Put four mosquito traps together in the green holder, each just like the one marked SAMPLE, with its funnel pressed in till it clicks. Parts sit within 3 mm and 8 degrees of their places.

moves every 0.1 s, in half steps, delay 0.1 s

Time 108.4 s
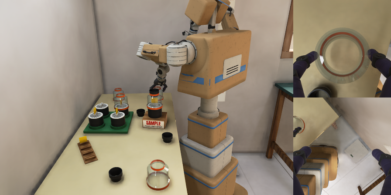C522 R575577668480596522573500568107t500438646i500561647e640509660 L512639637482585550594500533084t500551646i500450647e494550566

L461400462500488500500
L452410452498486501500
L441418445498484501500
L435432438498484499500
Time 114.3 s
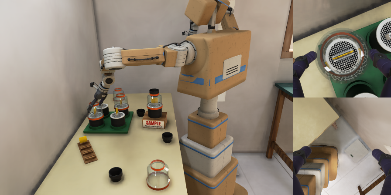C522 R574576668480596522573499568107t500438646i500561647e640509660 L415631545452585522541500591091t500555646i500447647e463546483

L507458502t500506500i500493500
L514440506498502499500
L538432522497506497500
L561430542496508495500t500490500i500506500
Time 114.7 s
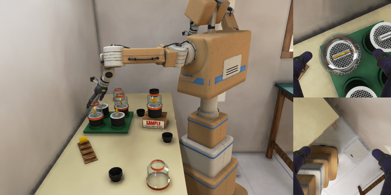C522 R574576668480596522573499568107t500438646i500561647e640509660 L419620548453585522543500590106t500562646i500439647e463542482

L579444553494508494500t500485500i500512500
L588462557492508494500t500488500e492458569
L591476560492510494500t500494500i500511500e495460579
L594488561494510494500t500498500i500505500e499462586
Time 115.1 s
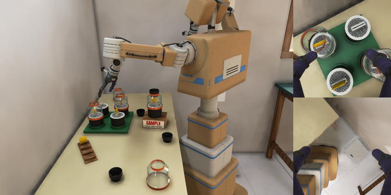C522 R574576668480596522573499568107t500438646i500561647e640509660 L436611560458588522549502587082t500549646i500450647e462534494

L596496563493510492500t500498500i500504500e505460593
L594502561493512492500t500504500i500504500e511468593
L594508561496512493500t500497500i500514499e518472593
L596512561496512493500t500500499i500503500e528472598
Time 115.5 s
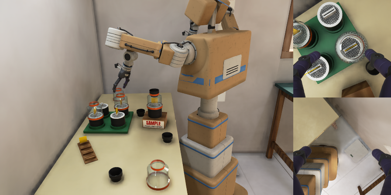C522 R574576668480596522573499568107t500438646i500561647e640509660 L457612574464591521557503582076t500549646i500457647e464526515

L593516557496510493500t500490499i500511499e529486594
L590522556496510493500t500499500i500494500e530504591
L589528559496512493500i500494500e534514590
L591534558496512493500e537524587
